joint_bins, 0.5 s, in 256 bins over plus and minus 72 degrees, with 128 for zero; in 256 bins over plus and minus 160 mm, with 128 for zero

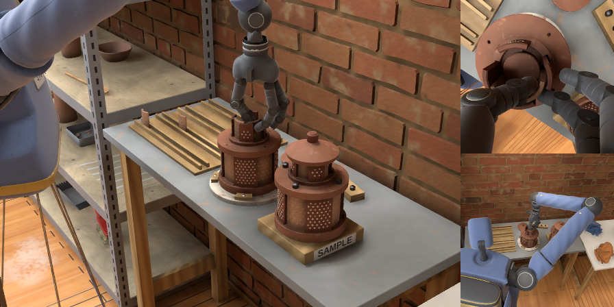R joints 133 34 -128 120 -62 24 -158, 663 -176 188, 1 2 -100, 85 -53 -1, 12, tips 0 -11 176, 15 38 178, -15 10 176. Torso joints 606. Base. Camera 332 -1576 826, 16 88 -45, 98 -20 -3

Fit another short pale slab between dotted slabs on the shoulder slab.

128 128 128 128 128 128 128 31 128 123 128 128 128 128 128 133 127 128 128 128 128
